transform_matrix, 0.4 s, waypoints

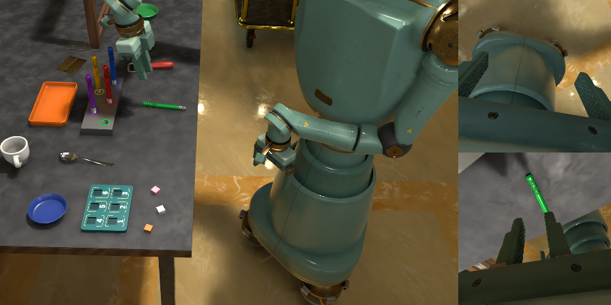R 489 -340 926, -15 15 -98, -84 -54 4, 26. L 284 -22 665, 0 0 -100, 0 -100 0, 110. Camera 1046 564 1712, -49 -50 -72, -76 65 7
right matrix: 0.525 -0.838 -0.147 0.489 -0.826 -0.544 0.151 -0.340 -0.206 0.043 -0.978 0.926; gripper: 0.026
left matrix: 1.000 0.000 -0.001 0.284 0.000 -1.000 0.000 -0.022 -0.001 0.000 -1.000 0.665; gripper: 0.110

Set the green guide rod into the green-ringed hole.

right matrix: 0.659 -0.713 -0.241 0.468 -0.671 -0.702 0.239 -0.327 -0.339 0.004 -0.941 0.861
left matrix: 1.000 0.000 0.000 0.284 0.000 -1.000 0.000 -0.022 0.000 0.000 -1.000 0.665
